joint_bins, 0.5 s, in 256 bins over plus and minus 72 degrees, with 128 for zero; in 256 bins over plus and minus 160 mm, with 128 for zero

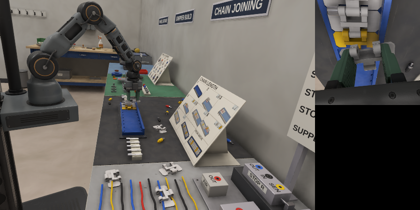R joints -3 36 106 -8 40 -72, 507 7 89, -1 -9 -100, 99 -14 0, 42. Torso joints 581. Base. Camera 7 -1018 456, 52 79 -33, 85 -52 8

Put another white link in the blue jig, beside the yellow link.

137 126 142 125 117 142 86 128 128 128 128
